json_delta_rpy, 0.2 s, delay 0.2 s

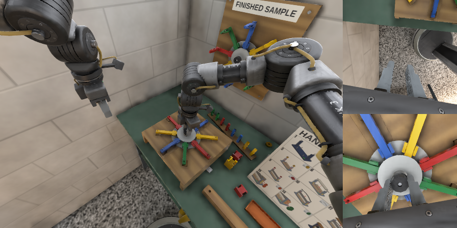R 517 -73 133, 0 0 -100, -92 -39 0, 29. L 450 213 337, 0 0 -100, -86 -51 0, 24. Base. Head 0 47. Camera 129 0 665, 68 0 -73, 0 -100 0

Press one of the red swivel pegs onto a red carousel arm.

{"right": {"rotation": {"roll": 0.0, "pitch": 0.0, "yaw": -6.7}, "grip": 0.00}}
